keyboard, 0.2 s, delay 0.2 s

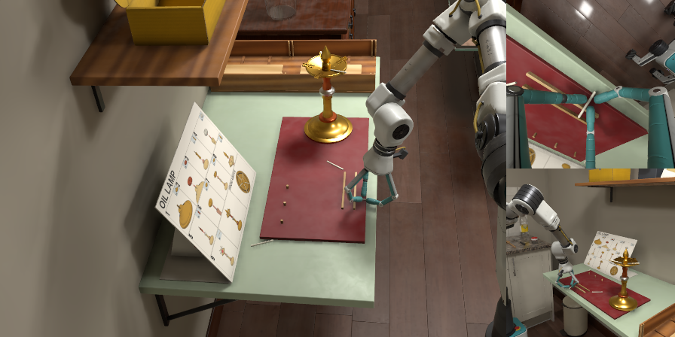R 176 1317 1343, -27 96 0, -3 0 -100, 14, tips 0 -14 168, 12 7 168, -12 7 168. Base. Camera 2134, -6 65 76, 100 10 0

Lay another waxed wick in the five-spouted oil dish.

> x1 thumb 0 2 -1 index -2 -1 0
